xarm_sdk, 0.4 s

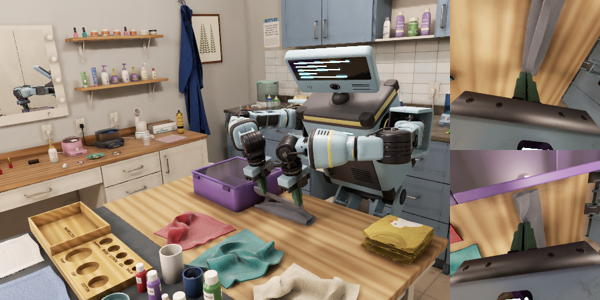R 509 -80 94, -24 -1 -97, -97 0 24, 2. L 507 85 94, -22 0 -97, -97 0 22, 2. Base. Camera 1397 817 619, -60 -75 -27, -77 64 -7
right.set_servo_cartesian([508.6, -80.1, 94.1, 166.2, -0.4, -89.6])
right.set_gripper_position(14)
left.set_servo_cartesian([506.9, 85.0, 94.2, 167.1, 0.1, -89.9])
left.set_gripper_position(13)
base.move(0.0, 0.0, 0.0)

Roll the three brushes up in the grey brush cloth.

right.set_servo_cartesian([521.4, -81.0, 78.2, 162.3, -0.2, -89.6])
right.set_gripper_position(7)
left.set_servo_cartesian([520.4, 85.3, 78.3, 163.3, 0.3, -89.9])
left.set_gripper_position(0)
base.move(0.0, -0.2, 0.0)
